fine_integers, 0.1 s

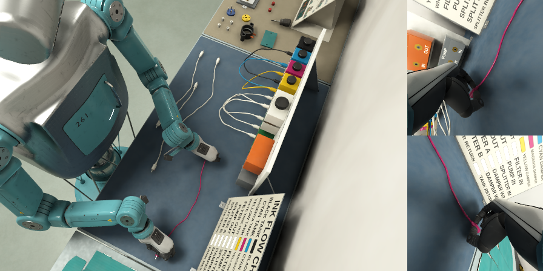R 450 -246 5, 1 -37 -93, 100 1 0, 0, tips 18 35 105, 19 57 107, 7 43 72. L 452 146 6, 1 37 -93, -100 2 0, 0, tips 18 -35 105, 19 -57 107, 6 -43 72. Base. Camera 564 -288 1088, -14 41 -90, 91 42 6
44985,-24601,489,20024,20192,-3831,37,1756,3487,10545,1905,5734,10730,672,4313,7203,45184,14568,576,-19918,20284,3850,50,1798,-3491,10475,1853,-5737,10670,645,-4345,7207,0,0,0

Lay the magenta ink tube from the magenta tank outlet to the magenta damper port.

44882,-23637,3894,19013,20906,-3661,0,1956,4787,9945,2105,4434,10030,672,4313,6902,45158,14715,4171,-18879,21095,3373,0,1898,-4691,9975,2053,-4537,10070,645,-4345,6907,3,8,0
